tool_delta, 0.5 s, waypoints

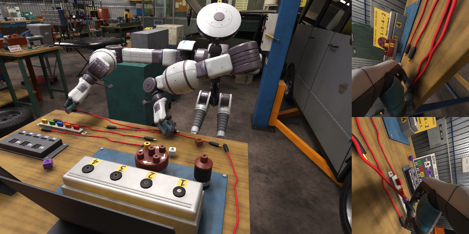R -516 456 912, -63 77 8, -12 0 -99, 5, tips 24 37 134, 27 69 136, 8 56 79. L 3 528 837, 64 76 -11, 17 0 98, 5, tips 22 -37 133, 28 -69 137, 9 -54 91. Base. Camera 536, 1 47 88, 100 -2 0

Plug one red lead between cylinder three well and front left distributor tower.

R500500500500500500495t501509496i502490495m500500500 L502500503500500500495t503481492i504521487m500500492 B500500500
